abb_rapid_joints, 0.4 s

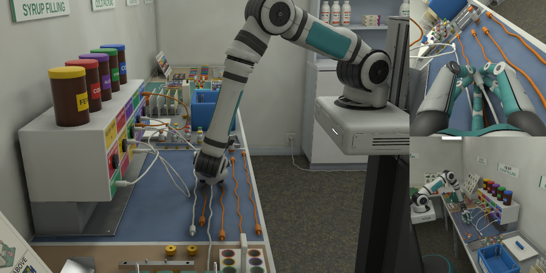R joints -23 56 105 -58 70 -18, 499 -33 835, -3 -88 -48, 2 48 -88, 21, tips 0 -20 146, 18 -6 145, 10 14 145, -11 15 145, -17 -6 145. Torso joints 697. Base. Camera 496 1192 1375, 2 -94 -33, -100 -2 -2
MoveAbsJ [-22.6,56.3,104.9,-58.0,70.1,-17.9], vmax, fine, tool0;
g_MoveTo 21.1;
Set_thumb [0.0,-19.6,145.6];
Set_index [17.7,-6.0,144.8];
Set_middle [10.3,14.3,145.0];
Set_ring [-10.8,14.9,144.6];
Set_little [-17.2,-5.7,144.8];
Set_torso [697.1];
Set_base [0.0,0.0,0.0];

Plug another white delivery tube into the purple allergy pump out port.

MoveAbsJ [-22.6,56.2,105.1,-58.0,70.0,-17.9], vmax, fine, tool0;
g_MoveTo 15.4;
Set_thumb [0.0,-14.8,146.4];
Set_index [16.2,-5.1,147.1];
Set_middle [8.4,11.4,146.5];
Set_ring [-9.6,13.1,145.9];
Set_little [-14.8,-5.2,146.2];
Set_base [0.2,0.0,0.0];
